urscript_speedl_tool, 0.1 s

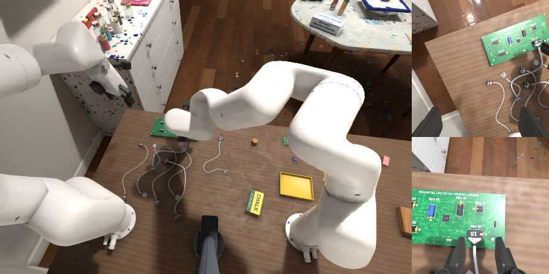R -79 720 519, 4 87 49, 100 0 -8, 37. L -318 564 552, 14 99 4, 87 -10 -47, 89. Camera 796, 0 83 56, 100 0 0

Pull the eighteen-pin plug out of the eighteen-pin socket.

speedl(in_tool([-0.008, -0.010, -0.003, 0.00, 0.00, 0.00]), a=5) # right
rq_move(148) # right
speedl(in_tool([-0.001, -0.001, 0.000, 0.00, 0.00, 0.00]), a=5) # left
rq_move(0) # left
